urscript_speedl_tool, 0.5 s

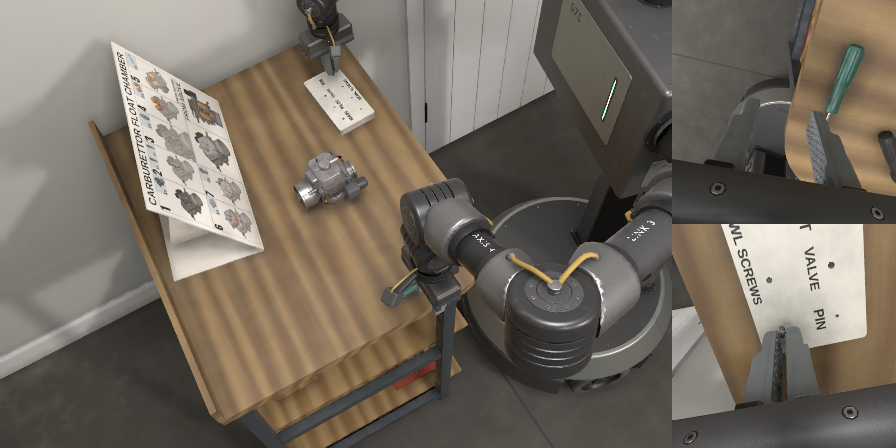R -152 1168 1076, -1 100 0, -86 -1 -50, 6. L 32 1101 471, 0 100 0, -47 0 89, 40. Base. Camera 1989, -10 86 49, 99 12 0

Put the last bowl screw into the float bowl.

speedl(in_tool([0.004, 0.004, -0.033, 0.00, 0.00, 0.00]), a=5) # right
rq_move(255) # right
speedl(in_tool([0.000, 0.000, 0.000, 0.00, 0.00, 0.00]), a=5) # left
rq_move(163) # left
set_base([0.000, 0.000, 0.000])
